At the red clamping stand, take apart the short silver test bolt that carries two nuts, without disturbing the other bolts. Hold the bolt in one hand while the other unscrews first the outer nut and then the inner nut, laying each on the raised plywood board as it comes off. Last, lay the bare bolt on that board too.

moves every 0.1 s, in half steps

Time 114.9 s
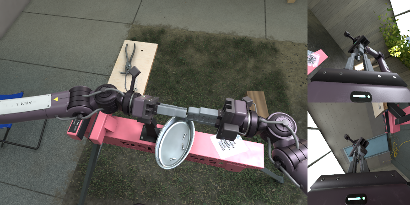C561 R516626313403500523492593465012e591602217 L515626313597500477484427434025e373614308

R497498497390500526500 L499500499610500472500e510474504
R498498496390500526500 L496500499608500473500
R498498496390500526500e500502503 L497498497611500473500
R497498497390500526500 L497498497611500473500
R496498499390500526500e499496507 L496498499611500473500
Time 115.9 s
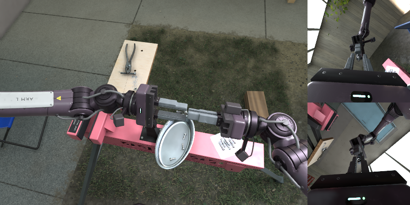C561 R516626313403500523483430430012e591605215 L515626313597500477491592461025e377600309

R497498497483500503500 L497498497517500497500
R497498497
L497500497500500500500
R497498497500500500500
hold
R497498497
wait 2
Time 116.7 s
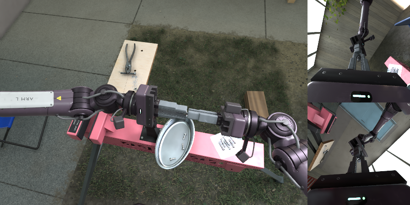C561 R516626313403500523484427434012e591605215 L515626313597500477492593465012e378599309

R497498497549500489500 L500498497454500511500
R497498497596500478500 L504498496404500522500
R497498497611500473500 L503498497388500526500e500530506
R494498497614500473500 L501498496388500526500
R491496497614500473500 L500498497389500527500
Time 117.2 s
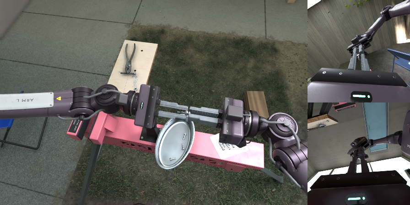C561 R516626313403500523477499403012e591602217 L515626313597500477479538410012e376605309

R491496497614500473500 L498498496388500526500
R493498496614500473500 L501498496388500526500e499530501
R494498497614500473500 L501498496388500526500
R494496497614500473500 L501498496388500526500e501524501
R493498499614500473500 L501498496388502526500
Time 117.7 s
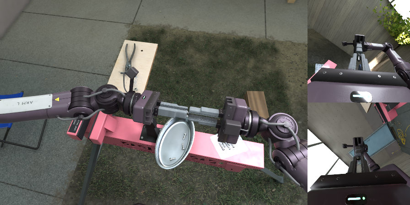C561 R516626313403500523490589455012e589596220 L515626313597500477483434426012e374613309

R493496499614500473500 L500498494388502526500
R491496497614500473500 L500498494386500527500
R493496496614500473500 L500498494388502528500e500522500
R494498497615500474500 L500498494389502527500
R493498499615500474500e484472534 L501498496388500526500
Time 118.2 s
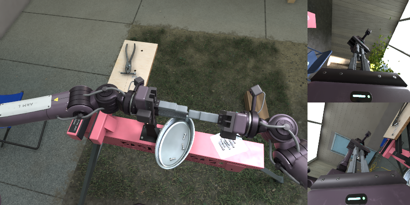C561 R516626313403500523514581557012e587589225 L515626313597500477506403524012e373620308

R493498499614500473500 L501498496386500527500
R493496499614500473500 L500498497388502526500e506524500
R493498499614500473500 L501498496388502526500
R494498497614500473500e481478534 L501498496386500527500
R493498496614498473500 L501498496386500527500
